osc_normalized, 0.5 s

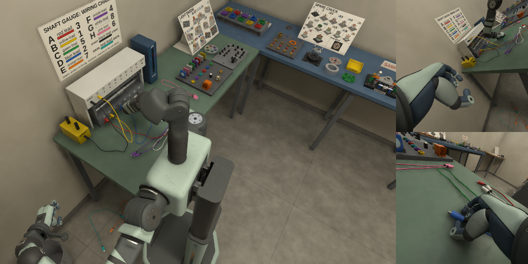R 447 -510 858, 14 -49 -86, -96 -28 0, 13, tips 14 21 90, 14 57 91, 5 37 63, -9 34 56. L 392 303 1100, 5 -41 -91, -66 67 -33, 14, tips 14 -21 90, 14 -58 92, 5 -37 62, -8 -34 56. Base. Camera -157 462 2106, 19 -59 -79, -91 -40 8

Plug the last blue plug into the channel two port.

[0.002, 0.002, 0.006, 0.000, 0.000, 0.000, 0.90, 0.001, 0.033, -0.002, 0.008, -0.056, -0.001, 0.000, 0.000, 0.000, 0.000, 0.000, 0.000, 0.000, 0.000, 0.000, 0.000, 0.000, 0.000, 0.67, 0.000, 0.000, 0.000, 0.000, 0.000, 0.000, 0.000, 0.000, 0.000, 0.000, 0.000, 0.000, 0.000, 0.000, 0.000]
